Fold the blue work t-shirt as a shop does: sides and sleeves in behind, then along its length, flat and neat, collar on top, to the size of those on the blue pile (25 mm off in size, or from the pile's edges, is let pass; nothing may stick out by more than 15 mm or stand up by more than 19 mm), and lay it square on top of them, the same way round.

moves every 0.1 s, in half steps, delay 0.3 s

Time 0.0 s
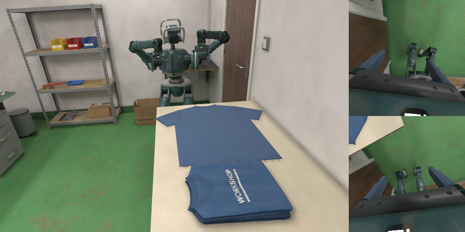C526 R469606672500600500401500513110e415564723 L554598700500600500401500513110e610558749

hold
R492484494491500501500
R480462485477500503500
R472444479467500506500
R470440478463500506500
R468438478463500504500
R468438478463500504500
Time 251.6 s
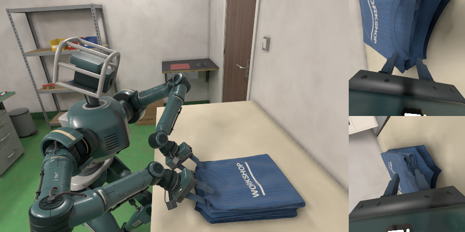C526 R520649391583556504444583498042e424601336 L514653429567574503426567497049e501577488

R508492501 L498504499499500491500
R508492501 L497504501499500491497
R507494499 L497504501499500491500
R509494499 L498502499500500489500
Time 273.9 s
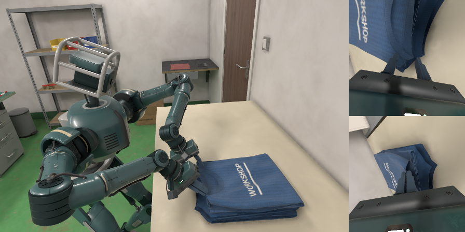C526 R518645392572569503431572497002e425590339 L516653431547588502412548496045e506580498

L502500501
L504500500
L506500501
L506500501
L506500501
L506500501501500498500
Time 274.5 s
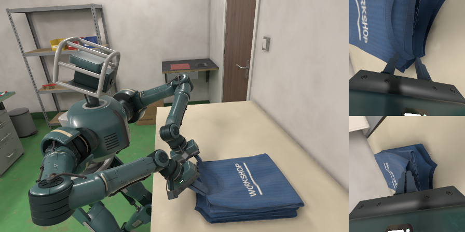C526 R518645392572569503431572497002e425590339 L516653431548588502412548496045e506580498

L506500501
L506498501
hold
hold
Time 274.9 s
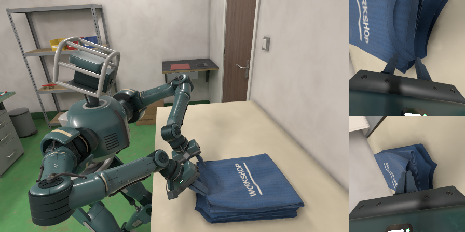C526 R518645392572569503431572497002e425590339 L518653431548588502412548496045e506580498

hold
L496496505500500500497
L493492512
L492492518
L496494520499500502500
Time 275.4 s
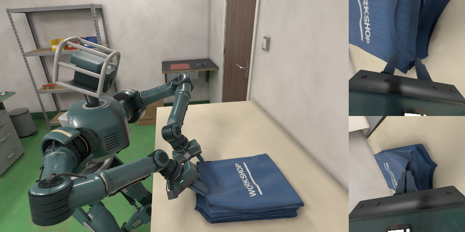C526 R518645392572569503431572497002e425590339 L518653431548588502413548496045e506580499

L499498522
L501498524500500504496
L503500523
L505500519500500504500
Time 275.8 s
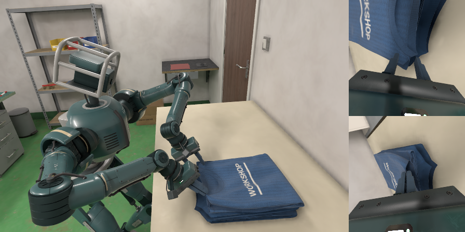C526 R518645392572569503431572497002e425590339 L517652434548588502412548496042e506579502

L506502516
L508502512499500502497
L510502507499500502500
L512502503501500503500
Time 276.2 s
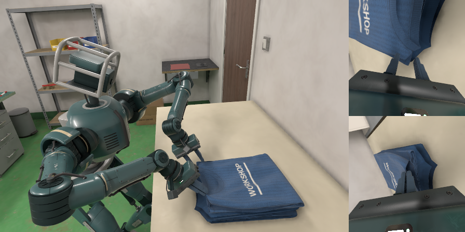C526 R518645392572569503431572497002e425590339 L518651439546589502411546496038e507578507

L512502503
L510500502
L508500501
L509500499
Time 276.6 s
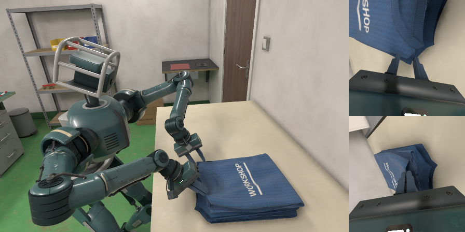C526 R518645392572569503431572497002e425590339 L519652440544590502410544496035e507579509

L509500499
L508500501
L506500501
L506500501
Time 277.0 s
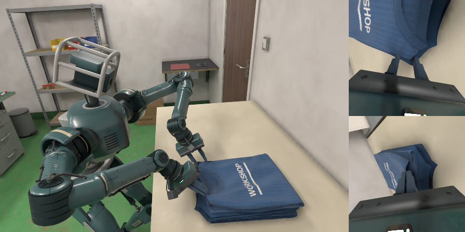C526 R518645392572569503431572497002e425590339 L522652441544590502410544496035e507580510

hold
hold
hold
L500498500499500493500
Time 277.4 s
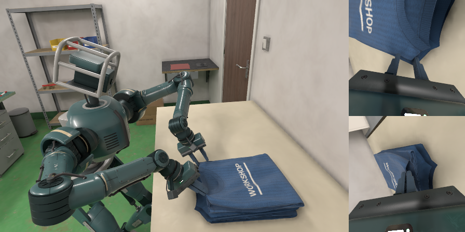C526 R518645392572569503431572497002e425590339 L523652441544590502410544496035e507580510

L500494500499500487500
L498492499501500483500
L501492498501500483500
L500492500501500483500
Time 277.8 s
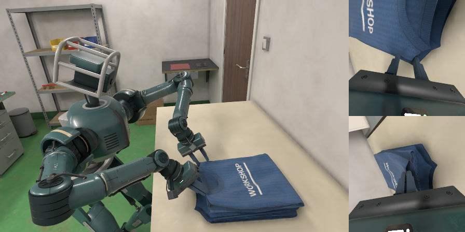C526 R518645392572569503431572497002e425590339 L523652441547588502412547496035e507580510

L500492500500500485500
L500494500499500487500
L502494501500500485500
L502492501502500486500
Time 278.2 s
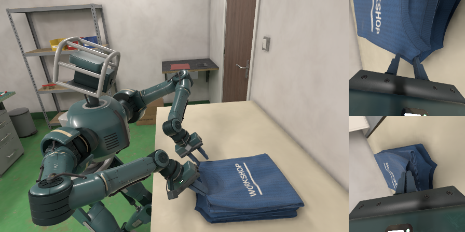C526 R518645392572569503431572497002e425590339 L523650441557582503418557496035e506577508

L500492500501500487500
L500496500499500491500
hold
hold
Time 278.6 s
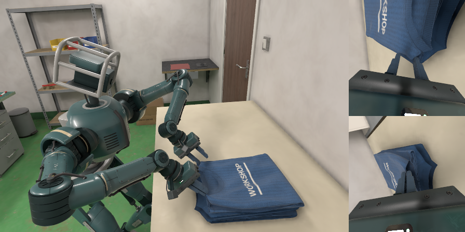C526 R518645392572569503431572497002e425590339 L523648441565576503424565497035e505576505

hold
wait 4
L494500499501500492500
L489498500502500486500e489490474
L486498498502500481500
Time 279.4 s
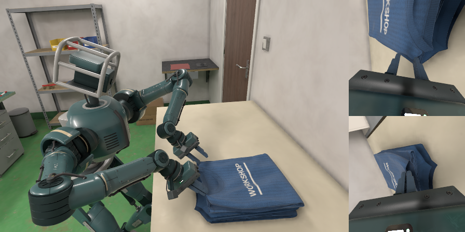C526 R518645392572569503431572497002e425590339 L523648441567574503426567497035e505575504

L488498497500500480500
L489500500499500482500
L489500500501500483500
L489502500501500483500
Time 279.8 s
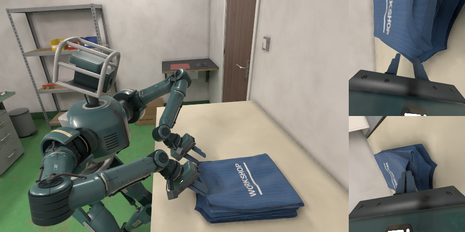C526 R518645392572569503431572497002e425590339 L521648440576565503435576497035e503574498

L489504500500500485500
L490504498500500485500
L491504501500500485500
L494502499
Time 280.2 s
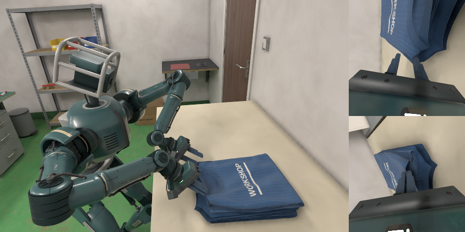C526 R518645392572569503431572497002e425590339 L519648440582557504443582498035e502574494

L497500501502500496500
L500500500
hold
hold
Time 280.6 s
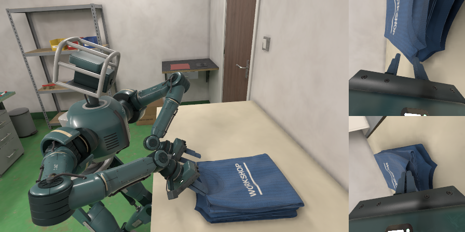C526 R518645392572569503431572497002e425590339 L517649440586550504450587498035e500575488

hold
L501494498499496513500
L501490498498492525500
L503488497497490532500
L505492498497490532500
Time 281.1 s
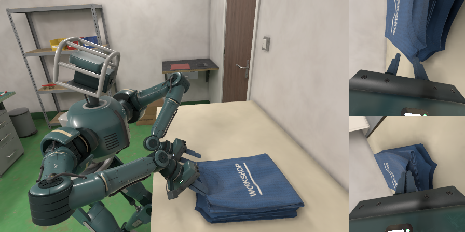C526 R518645392572569503431572497002e425590339 L517649440586550504450586498035e500575489

L508494497495490533500
L510496498495490533500
L512498497495490533500
L512500497495490533497
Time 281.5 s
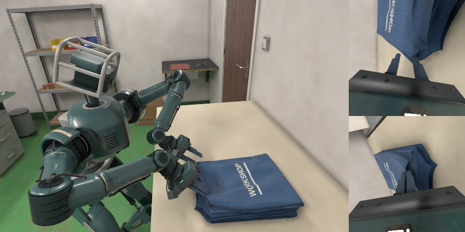C526 R518645392572569503431572497002e425590339 L518647440575566508435575493035e502574495

L514502497495490533500
L514500497496488531500
L513500495493488532500
L511502494493490532500
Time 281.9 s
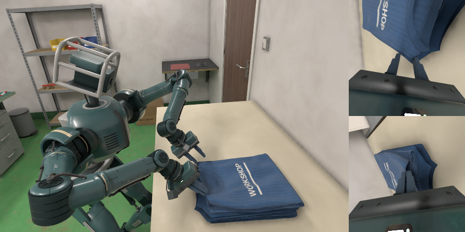C526 R518645392572569503431572497002e425590339 L520646439557582510420557485034e505576502

L512506497493490532500
L512510497491490531500
L511512496490488533500
L508512497491490531500
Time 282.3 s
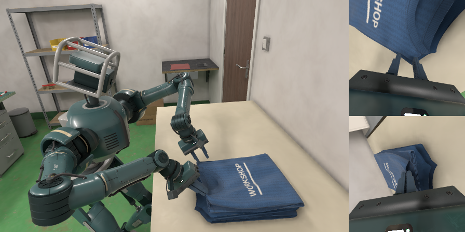C526 R518645392572569503431572497002e425590339 L523647438535593509410537476032e507580506

L505512498494494519500
L504510500497496507500
L503510499
L502510501
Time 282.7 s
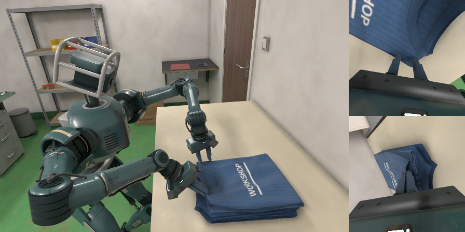C526 R518645392572569503431572497002e425590339 L525649438511599504407511466032e510587509

L500512500499500502500
L500510500
hold
L500502500
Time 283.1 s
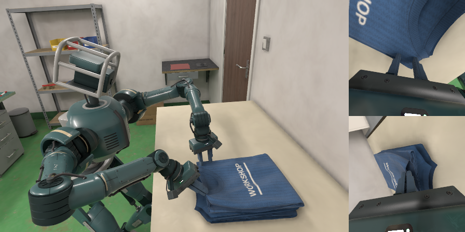C526 R518645392572569503431572497002e425590339 L526651438509600504407510465032e510588509

hold
hold
L500502500
L500504500500500500497
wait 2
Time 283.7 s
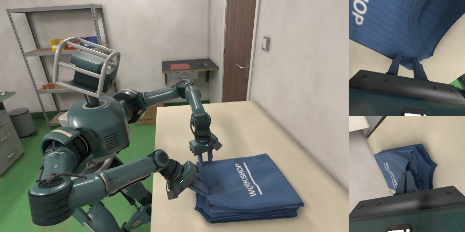C526 R518645392572569503431572497002e425590339 L526653438508600503407509465032e510589509

L500500500500500500495
hold
L498500499
hold
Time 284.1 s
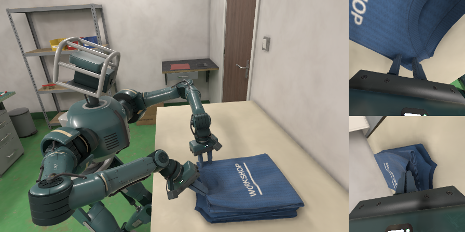C526 R518645392572569503431572497002e425590339 L526653438508600503407509465029e510589509

hold
L500500500500500500497
L500500500500500500496
hold
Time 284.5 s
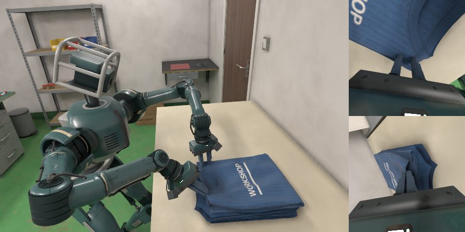C526 R518645392572569503431572497002e425590339 L526653438508600503407509465024e510589509

hold
L500500500500500500497
hold
L500500500500500500497
hold
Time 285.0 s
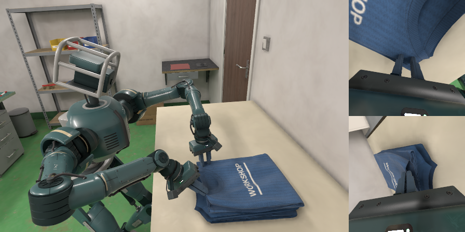C526 R518645392572569503431572497002e425590339 L526653438508600503407509465020e510589509

L498500499500500500497
hold
hold
L500500500500500500494
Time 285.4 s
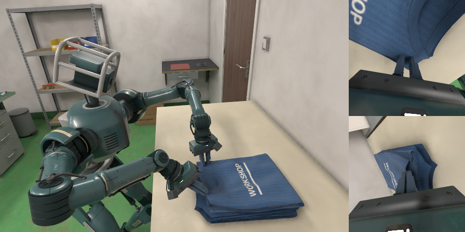C526 R518645392572569503431572497002e425590339 L526653438508600503407509465014e510589509

L500500500500500500494
hold
hold
hold
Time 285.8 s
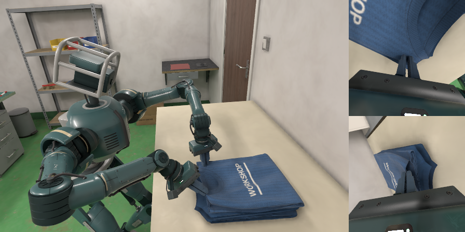C526 R518645392572569503431572497002e425590339 L525653437508600503407509465002e510589509

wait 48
L500502500
hold
L500504500
L499504502
L497504501
L495500502
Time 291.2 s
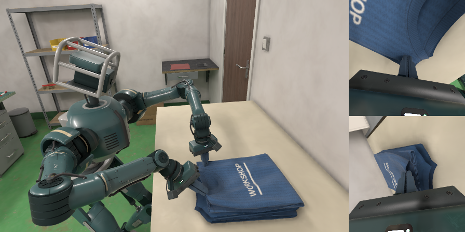C526 R518645392572569503431572497002e425590339 L525653437508600503407509465000e510589509

L495500502
L495500502
L495500502
L495500502
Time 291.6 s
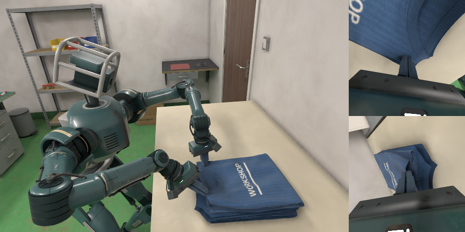C526 R518645392572569503431572497002e425590339 L525654438508600503407509465000e511590509

L495500502
L495500502
hold
hold
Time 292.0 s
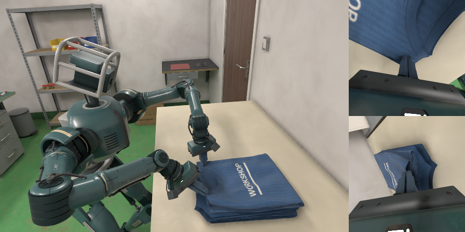C526 R518645392572569503431572497002e425590339 L524654438508600503407509465000e511589510

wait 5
L498502499
L497504501
L496504500
L497502501
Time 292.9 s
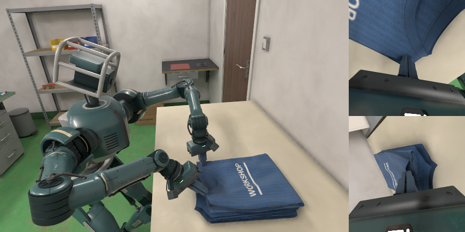C526 R518645392572569503431572497002e425590339 L523654438508600503407509465000e511589510

L496500500
L495500502
L495500502
L495500502
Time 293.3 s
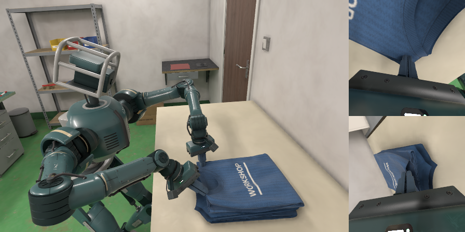C526 R518645392572569503431572497002e425590339 L523654438508600503407509465000e511589510

L495500502
L496500500
L496500500
L496500500
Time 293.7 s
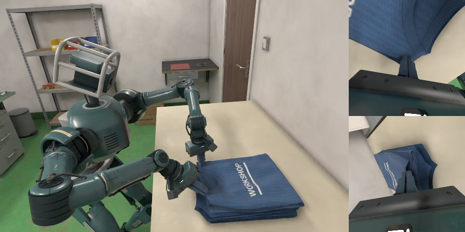C526 R518645392572569503431572497002e425590339 L521655439508600503407509465000e511589511

L495500502
L495500502
hold
hold
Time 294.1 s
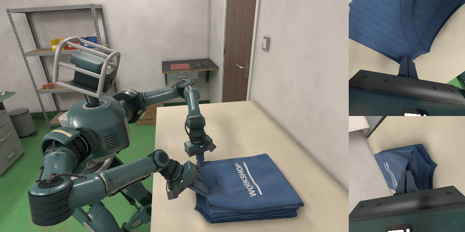C526 R518645392572569503431572497002e425590339 L520654439508600503407509465000e511589511

hold
L496492498497484501509
L495482496495470502516
L494478493492462503500e496484500
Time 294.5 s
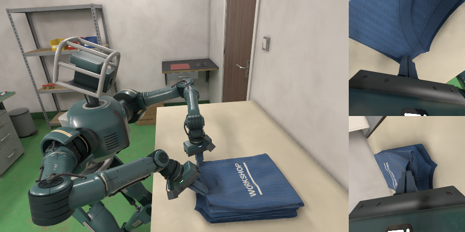C526 R518645392572569503431572497002e425590339 L520654439508600503407509465000e511589511

L494482493494462504511
L492486492495460502500
L491492490497460501504
L489496489499460502500
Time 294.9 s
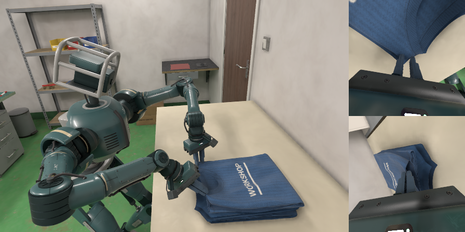C526 R518645392572569503431572497002e425590339 L519651438506600501416505446019e510587511

L491498490498460504504
L492498488497460503500
L490498487497460501504
L490498487499460502500
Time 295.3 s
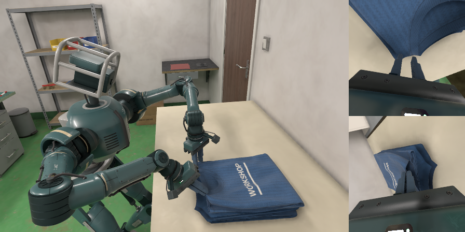C526 R518645392572569503431572497002e425590339 L517649436504600501435503424027e510586510

L491500490499458502504
L491502490498458504500
L491502490497460503500e496490489
L493506491497464501500e497492492
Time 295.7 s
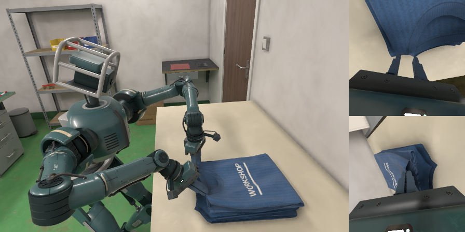C526 R518645392572569503431572497002e425590339 L515649434502600501459502409035e509585507

L494510493500466500500
L495514496500466500500
L497514497500468500500
L498508499500480500500
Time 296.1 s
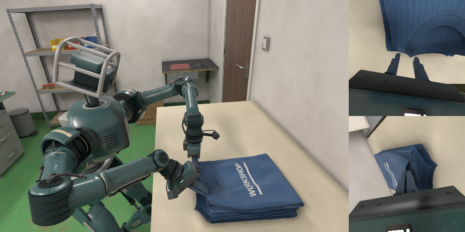C526 R518645392572569503431572497002e425590339 L514650432500600500486500401036e509584505

hold
L500500500
hold
L500502500
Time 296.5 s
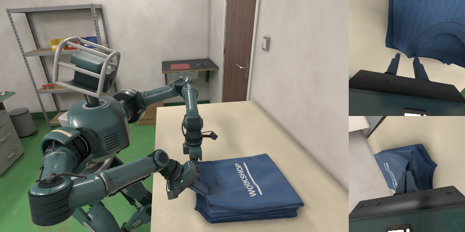C526 R518645392572569503431572497002e425590339 L513652431500600501505501400036e509584504

L499506497
L500512496500500500503
L499516493
L501516494
L500512496
L501510498
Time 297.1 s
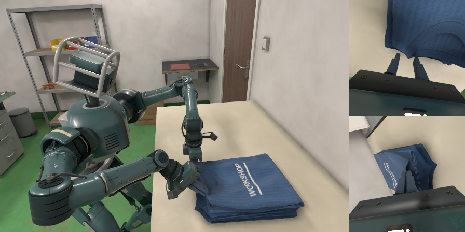C526 R518645392572569503431572497002e425590339 L513653430500600500505501400039e509585503

L500508500
L500508500
L500506500500500500497
L500506500500500500509
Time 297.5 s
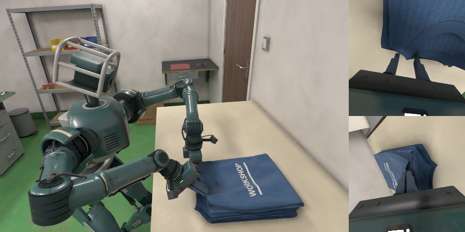C526 R518645392572569503431572497002e425590339 L513656430500600500505500400039e509586502

L500504500
hold
hold
hold
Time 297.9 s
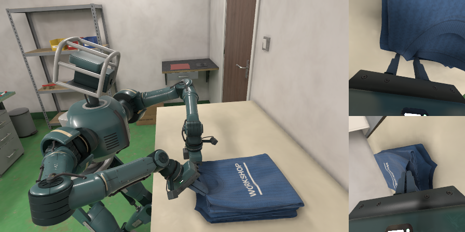C526 R518645392572569503431572497002e425590339 L513657430500600501505501400038e509587502

hold
L500502500500500500495
L500500500500500500490
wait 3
L499500502500500500497
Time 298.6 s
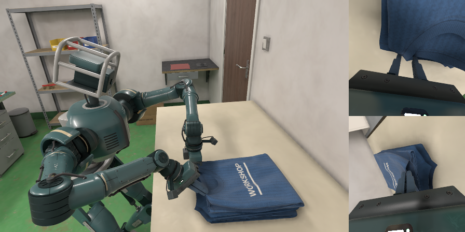C526 R518645392572569503431572497002e425590339 L513657429500600500505500400028e509587502

hold
L500500500
hold
L500502500500500500495
hold
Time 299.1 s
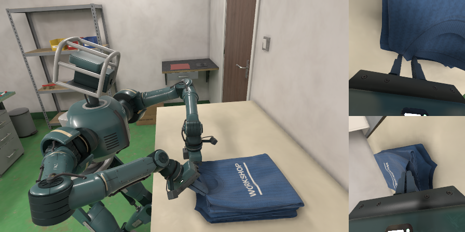C526 R518645392572569503431572497002e425590339 L513657430500600500505500400025e509587503

hold
L500500500
L500500500500500500496
hold
hold
